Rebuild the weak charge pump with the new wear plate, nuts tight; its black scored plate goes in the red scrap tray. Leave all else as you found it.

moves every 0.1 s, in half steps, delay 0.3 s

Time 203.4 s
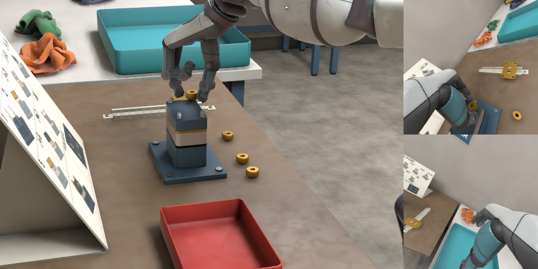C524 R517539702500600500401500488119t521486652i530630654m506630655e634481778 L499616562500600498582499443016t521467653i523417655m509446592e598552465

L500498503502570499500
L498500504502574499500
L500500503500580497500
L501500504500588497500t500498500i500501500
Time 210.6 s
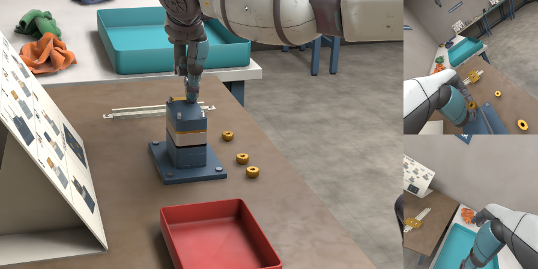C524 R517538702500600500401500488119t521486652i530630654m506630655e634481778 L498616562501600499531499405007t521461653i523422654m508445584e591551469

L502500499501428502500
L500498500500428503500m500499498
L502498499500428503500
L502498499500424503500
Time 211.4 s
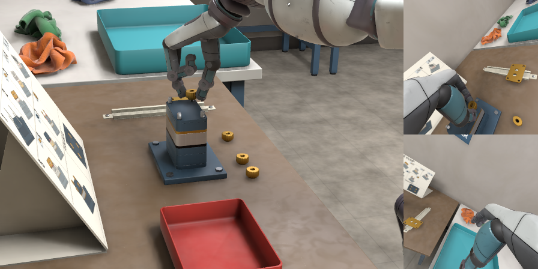C524 R517538702500600500401500488119t521486652i530630654m506630655e634481777 L499615562501600501598499481007t521462653i523423654m509444578e598558467

L501498502496404501500
L503502500494412499500t501491498i501508498e443542577
L501500502494428499500t500499500i500501500
L501498502497450500500t500501500i500499500
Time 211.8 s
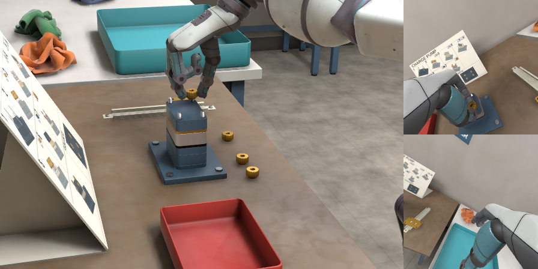C524 R517538702500600500401500488119t521486652i530630654m506630655e634481777 L499615562500600502589499546008t521462653i524423654m509444578e591567478

L501498502497474500500
Lt501500500i500499500
Lt501501500i500499500
Lt500503500i499496500
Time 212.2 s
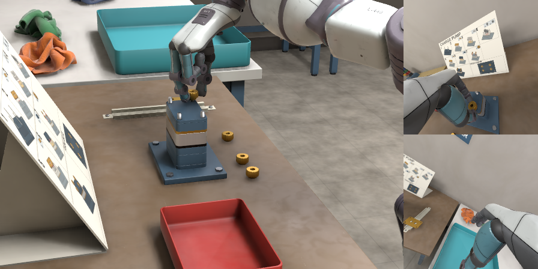C524 R517539702500600500401500488119t521486652i530630654m506630655e634481777 L500615562500600501566499575010t521464654i523421655m509444578e585573488

Lt500504499
Li500498500m500500502
L499500498500512500500t500501500m500501507
L499500498500534500500m500500507e517478467
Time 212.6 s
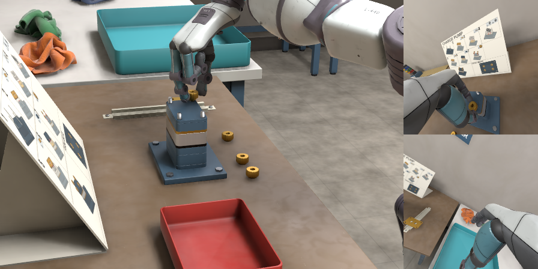C524 R517538702500600500401500488119t521486652i530630654m506630655e634481777 L500615562500600500565500576015t521466653i523418655m509444578e584573489

L499500498500562500500m500499506
L496498498500584500500m500499505
L499500498502600499500i499499500m500500503e556452419
L497500500503604500500m500500503
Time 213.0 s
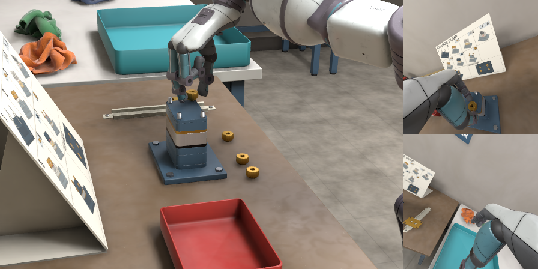C524 R517539702500600500401500488119t521486652i530630654m506630655e634481778 L499615562500600499577500564016t521468653i523417655m509445585e586571486

L497498500503602500500m500500503
L497498500504594499500e536452452
L497496500506586501500
L498498501506580501500m500501502e507456477
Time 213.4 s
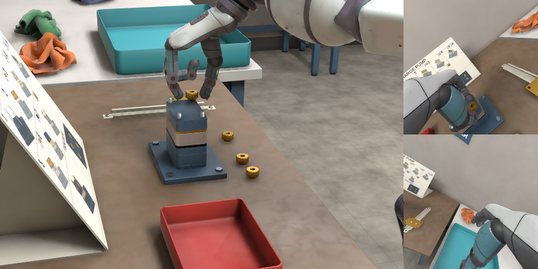C524 R517538702500600500401500488119t521486652i530630654m506630655e634481778 L499616562501600498600499492016t521468653i523416655m509445590e596560469

L498500501504574499500e493456485
L496498501504570499500
L496498501504570499500
L500500503502570499500
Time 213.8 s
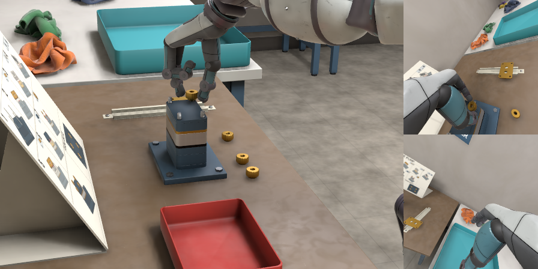C524 R517539702500600500401500488119t521486652i530630654m506630655e634481778 L499616562500600499579499439016t521468653i523416655m509446593e598550464

L500498503502570499500
L500500503500576497500
L500502503500584497500
L501500504500592497500t500496500i500504500
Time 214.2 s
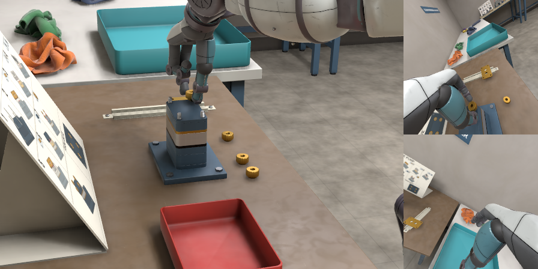C524 R517538702500600500401500488119t521486652i530630654m506630655e634481777 L498615563499600499540500409016t521468653i523416655m509446593e593549467

L501500504500598497500t500494500i500505500
L501498504500594497500i501505500
L501500504498580497500t500495500i501505500
L501500504498554497500t500500499i500505500
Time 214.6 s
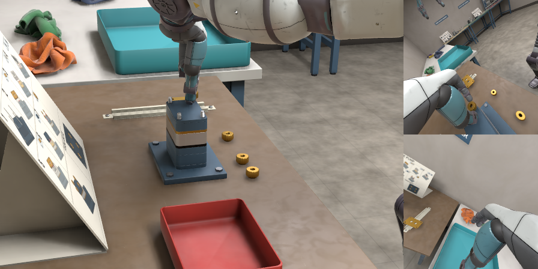C524 R517538702500600500401500488119t521486652i530630654m506630655e634481777 L499615563499600500478500402011t521464653i523419655m509446593e582552478

L502500503498526497500t500496499i500503499
L501500502499498498500t501488497i501508497m500500497e498492501
L500500500497474500500t501482495i502512496m500501496
L499498498500448500500t502481495i502513496
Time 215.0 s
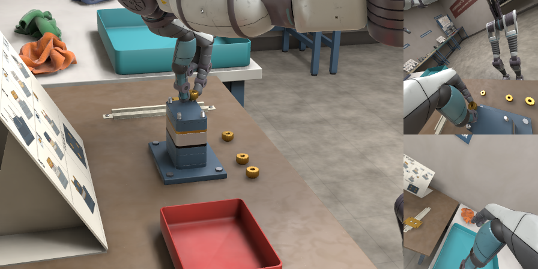C524 R517539702500600500401500488119t521486652i530630654m506630655e634481777 L499615563500600501442501419010t521465654i523423655m509446593e574552487

L500500500500424500500t501488497i501509498m500500496
L499498498501410502500t503486496i501509497m500500496e567500430
L498498497501406502500t505485496i501512496m500500496
L500498497502410503500t507483496i502513496m500500496
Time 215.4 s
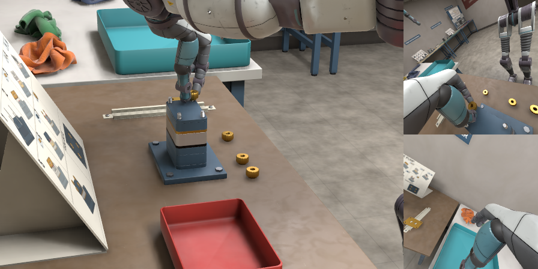C524 R517539702500600500401500488119t521486652i530630654m506630655e634481778 L499616563501600500464500407007t519463653i524424654m509446589e577552484

L503498498502416503500t508484496i502514496m500500496
L506496498502422503500m500500496
L507496499502426503500t510485496m500500497
L508496501502428503500
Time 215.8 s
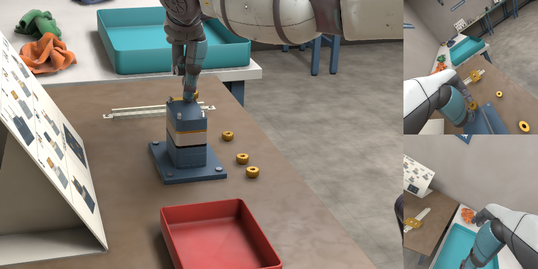C524 R517539702500600500401500488119t521486652i530630654m506630655e634481778 L498616563501600499527499404004t516460652i524425654m509446584e589551471

L508498501501428502500t512487497m500499498
L511498504500428500500
L511496504498426501500t508489497m500498499
L511496507500422503500t508488497i502514496
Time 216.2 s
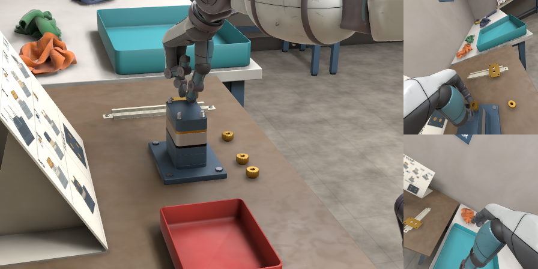C524 R517539701500600500401500487119t521486652i530630654m506630655e634481778 L497616561501600500576500435000t514456651i524426654m509446580e598550464

L510496510500416503500
L510496510498410501500
L509496511498406501500t509491498i502514495e457546556
L508494514498404501500e446544567
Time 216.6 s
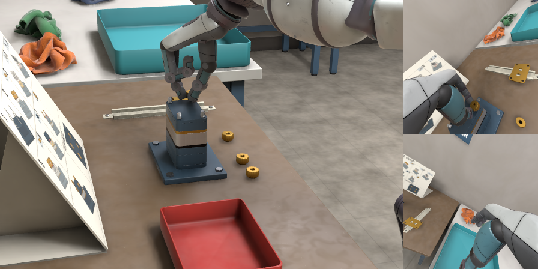C524 R517539701500600500401500488119t521486652i530630654m506630655e634481777 L498616560500600501597500477000t513452650i524427654m509444579e599555465

L509494515497406500500e440546579
L508496517497416500500e443542580
L505496516497432500500
L504498515496456498500
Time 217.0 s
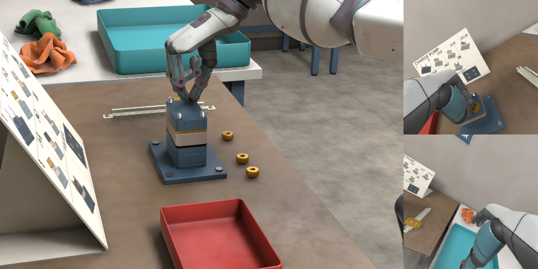C524 R517538701500600500401500487119t521486652i530630654m506630655e634481777 L499616560500600502587499549000t513444648i525430653m509444579e591566478

L502496516
L501496514
L501494514
hold
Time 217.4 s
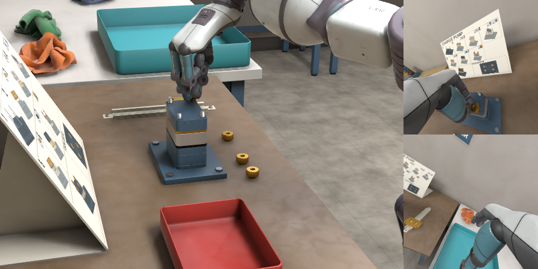C524 R517538701500600500401500488119t521486652i530630654m506630655e634481777 L500615560500600501566500575000t513441647i525430653m509444579e585571486

hold
hold
Li502512496
L500500513t508508503i501505498m500502503
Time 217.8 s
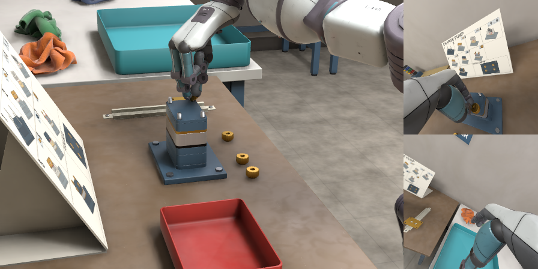C524 R517538701500600500401500488119t521486652i530630654m506630655e634481777 L500614560500600500565500576000t514441647i525430653m509444579e584571487

Lt507519506i499494501m500501505
Lt507525506i498487501m500501512
Lt508527507i498487502
Lt510527506i499492501
Lt509518503m500500503
Lt502504500
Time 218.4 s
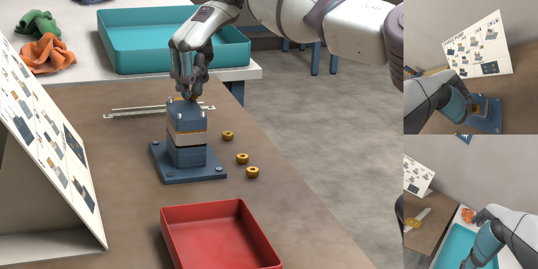C524 R517538701500600500401500488119t521486652i530630654m506630655e634481778 L499614560500600500566500575000t513448648i524424654m509445585e584571488

Lt498496499
L502500499t497493499
hold
hold
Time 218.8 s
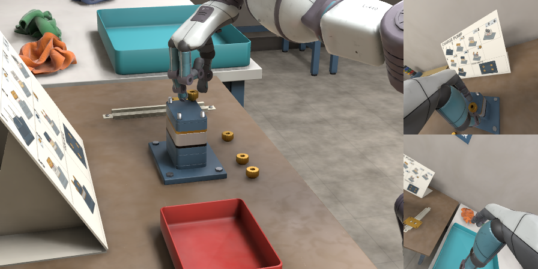C524 R517539702500600500401500488119t521486652i530630654m506630655e634481778 L499614562500600500566500575022t524473654i523416655m509446592e584571488

L500504500i500503500
L502506499t500496500i501506500
Li501506500
L502500499t500496500i501506500
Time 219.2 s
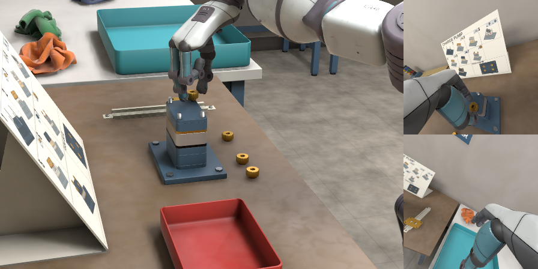C524 R517538702500600500401500488119t521486652i530630654m506630655e634481778 L500614562500600500566500575016t522468653i523416655m509446592e584571488

Lt499501500i500506500
Lt500499500i500502500
Lt500493498i501507497m500500499
Lt501486496i502513495m500501496
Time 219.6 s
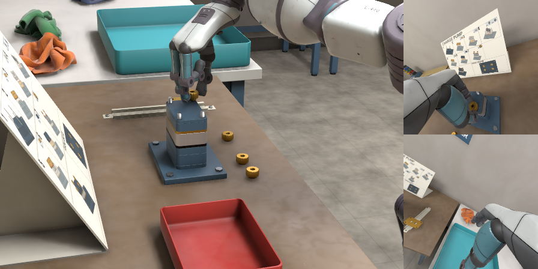C524 R517538702500600500401500488119t521486652i530630654m506630655e634481777 L500615561500600500566500575010t522465653i524423655m509446593e584572488

L500498500t502483495i503516494
L500494500t501484496m500500496
Lm500500496
L498492501i502515495m500500496
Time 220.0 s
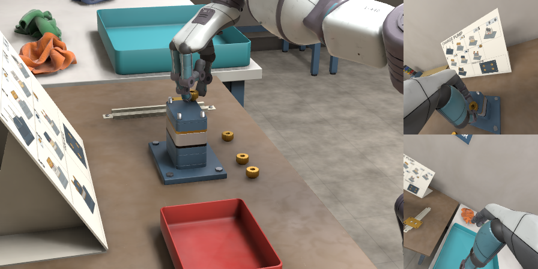C524 R517539702500600500401500488119t521486652i530630654m506630655e634481778 L500615561500600500566500575007t522463653i524425655m509446590e584572488

Lm500500496
hold
Lt503485496m500500496
hold
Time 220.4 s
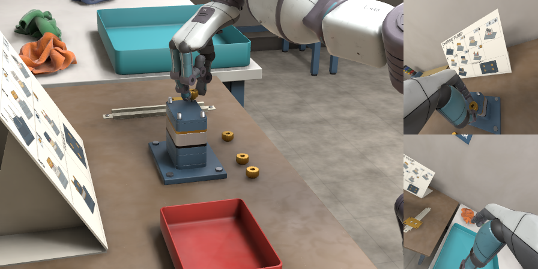C524 R517538702500600500401500488119t521486652i530630654m506630655e634481778 L500614561500600500566500575007t521463653i524425654m509446584e584571488

L500500500
L502494499m500499498
L502486499
L503476500
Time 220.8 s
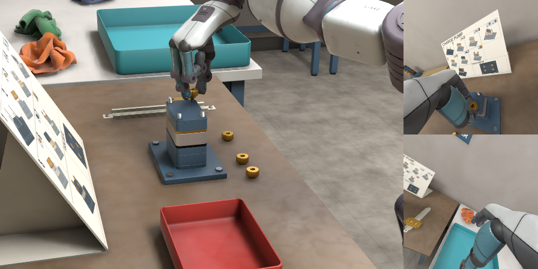C524 R517539702500600500401500488119t521486652i530630654m506630655e634481778 L500614561500600500566500575007t521463653i524425654m509446581e584571488

L506470501
L522470503500508500500e505484481
L544476504500518500500e520484467
L563490507500524500500e534490459
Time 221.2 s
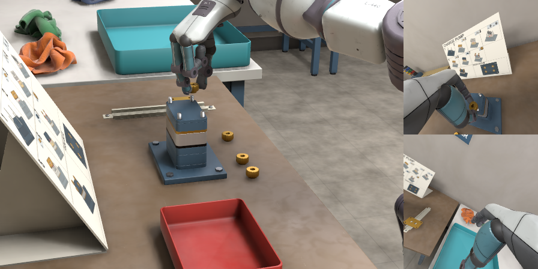C524 R517538702500600500401500488119t521486652i530630654m506630655e634481778 L500611561500600500566500575008t521463653i524425654m509445579e584570488

L572506505500526500500e541500458
L564538504500524500500e546510462
L546568504502524499500e547516469
L529586505500524497500e544518476
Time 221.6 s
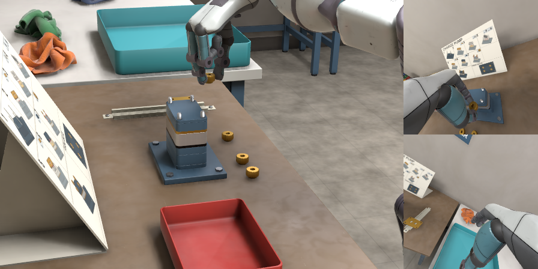C524 R517538702500600500401500488119t521486652i530630654m506630655e634481778 L512607562499600500576501564008t521463653i524425654m509445579e589568480

L521592501500524497500e542518480
L516588501500524500500e541516481
L512580499501524502500e537512482
L507568499501524502500
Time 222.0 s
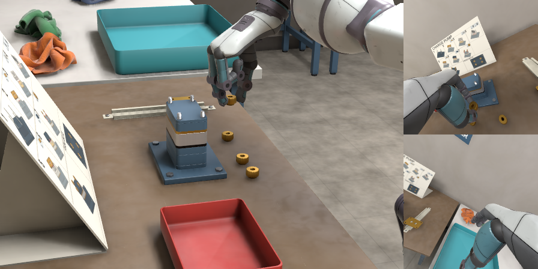C524 R517538702500600500401500488119t521486652i530630654m506630655e634481778 L519623563500600499586500550008t521463653i524425654m509445579e598572475

L504560499503524500500
L500546500503524500500
L499538498501524502500t503484496m500499499
L499524498
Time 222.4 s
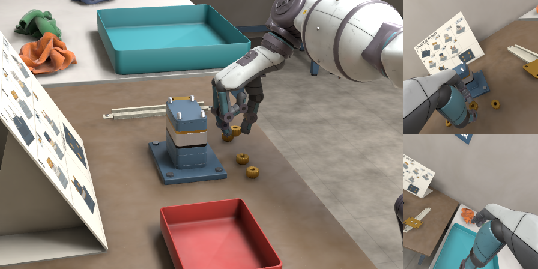C524 R517538702500600500401500488119t521486652i530630654m506630655e634481778 L521638563500600499594500535008t521463653i524425654m509445579e604574472

L499514498500506500500
hold
hold
L500500500
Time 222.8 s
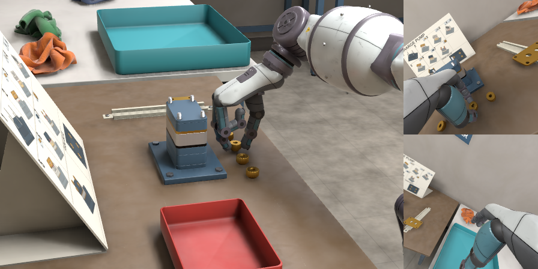C524 R517538702500600500401500488119t521486652i530630654m506630655e634481778 L521644563500600500597500524008t522463653i524425654m509444578e607574471

hold
Lt503488497i502511497
Lt501496499i501504499
Lt499500500i500499500
Lt500501500
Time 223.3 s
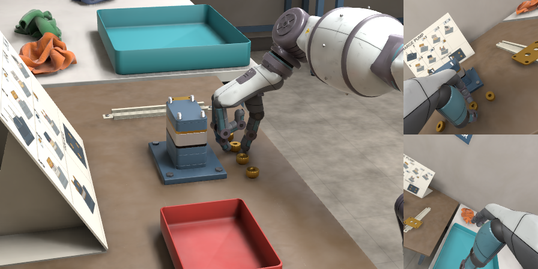C524 R517538702500600500401500488119t521486652i530630654m506630655e634481778 L521644563500600500597500524008t522463653i524425655m509444578e607574471

Lt500501500
Lt500501500i500500499
Lt500503500i500498500
Lt500505500i499493500m500501504
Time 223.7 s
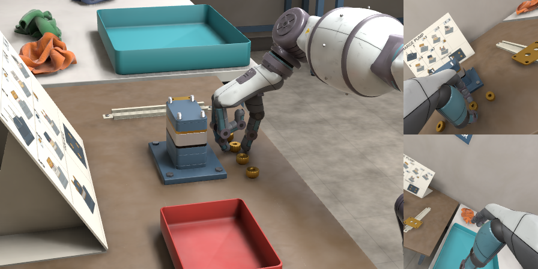C524 R517538702500600500401500488119t521486652i530630654m506630655e634481778 L521644563500600500597500524011t522465653i524423655m509444578e607574471

Li499493500m500502508
Lt500501500m500502509
Lm499500509
hold
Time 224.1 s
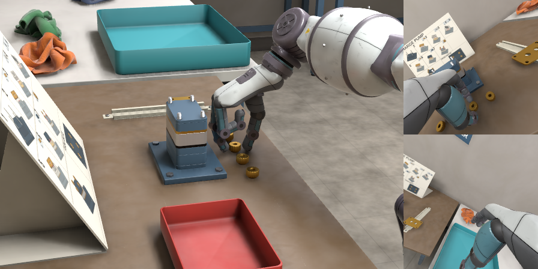C524 R517538702500600500401500488119t521486652i530630654m506630655e634481778 L521644563500600500597500524018t521470653i523417654m509445582e607574471

Lm500500503
Lm500500502
hold
L500498500
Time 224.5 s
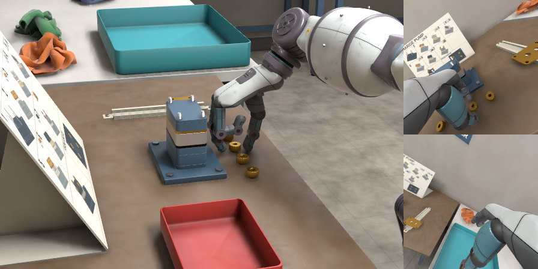C524 R517538702500600500401500488119t521486652i530630654m506630655e634481778 L521644563500600500597500524018t521469653i523415654m509446592e607574471

L500484500
L500468500e494484492
L500448500e490474490
L500434500e489472489
L500414500e487468490
L498404501e484464489
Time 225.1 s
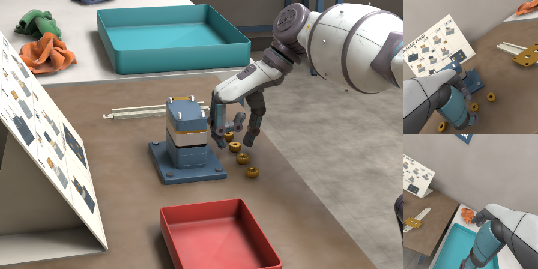C524 R517538702500600500401500488119t521486652i530630654m506630655e634481777 L521640563500600500597500524018t521469653i523415654m508446592e606571469

L498408501e484464492
L500426500e487470493
L500446500e489478496
L500462500e492486496
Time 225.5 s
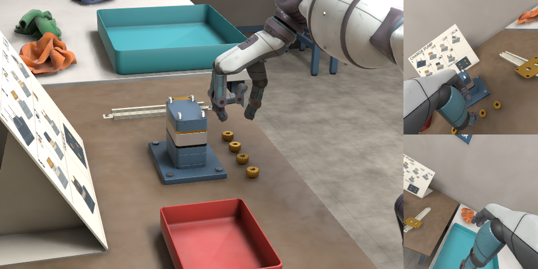C524 R517538702500600500401500488119t521486652i530630654m506630655e634481777 L521624563499600500597501524018t521469653i523415654m508446592e604566468

L500480500e494492499
L500494500
hold
hold
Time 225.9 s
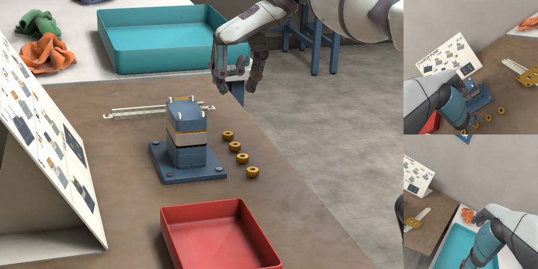C524 R517539702500600500401500488119t521486652i530630654m506630655e634481778 L521611563500600500597500524018t521469653i523415654m508446592e601561467

hold
Lt500505501i500494502m500500506
Lt499518503i502482503m499498524
Lt500533501i505467501m498473550
Lt500537498i509465498m499437553
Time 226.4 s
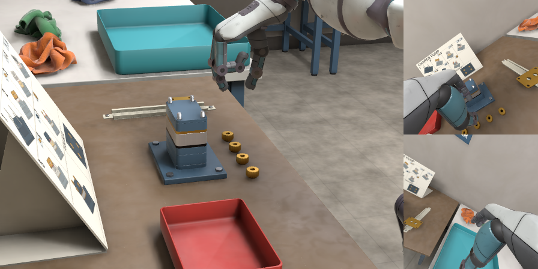C524 R517538702500600500401500488119t521486652i530630654m506630655e634481778 L521611563500600500597500524018t521469653i523415655m508446593e601561467

Lt501527496i508475496m502431533
Li506489497m503453509
Lm502480499
Li501499500
